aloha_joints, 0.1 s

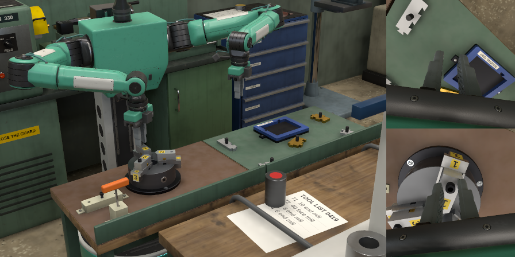R joints 101 37 -102 102 -83 83 -151, 583 -151 125, 0 0 -100, -57 82 0, 20. L joints 113 60 -106 117 -78 89 -88, 501 293 183, -1 0 -100, -59 81 0, 20. Torso joints 637. Camera 2175 -732 937, -82 40 -42, 45 89 -3
[1.979, 1.045, -1.853, 2.045, -1.355, 1.547, -1.539, 0.18, 1.764, 0.640, -1.779, 1.776, -1.442, 1.442, -2.636, 0.18, 0.637]

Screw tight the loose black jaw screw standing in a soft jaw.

[1.979, 1.045, -1.853, 2.045, -1.355, 1.547, -1.539, 0.18, 1.768, 0.639, -1.783, 1.776, -1.440, 1.441, -2.418, 0.08, 0.637]
